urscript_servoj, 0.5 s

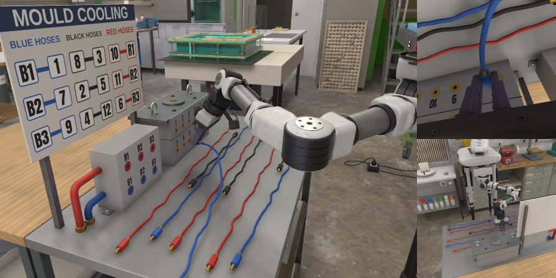R joints -56 84 83 108 -64 -79 -50, 830 14 86, 49 -2 -87, 4 100 0, 14. Torso joints 584. Base. Camera 424 891 489, 35 -85 -38, -93 -38 -2
servoj([-0.9693, 1.4679, 1.4562, 1.8813, -1.1141, -1.3751, -0.8705])
rq_move(221)
set_torso([0.584])
set_base([0.000, 0.000, 0.0000])

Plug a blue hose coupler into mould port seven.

servoj([-0.9491, 1.4188, 1.5042, 1.7979, -1.0445, -1.3368, -0.8655])
rq_move(255)
